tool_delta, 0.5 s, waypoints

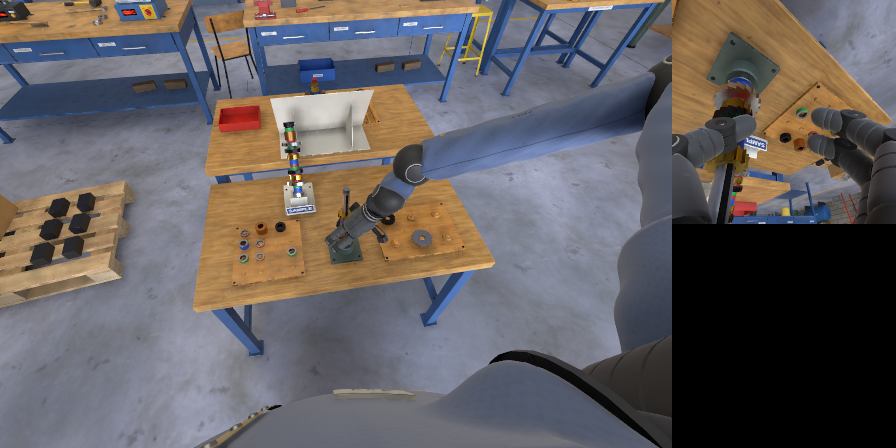R 20 733 511, -39 90 20, -68 -13 -72, 54, tips 0 -40 167, 15 36 165, -15 36 166. Base. Head -11 52. Camera 930, 0 79 61, 100 0 0

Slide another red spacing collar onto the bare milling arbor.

R478586574501519488492t500504491i500495495m500495495 B500500499
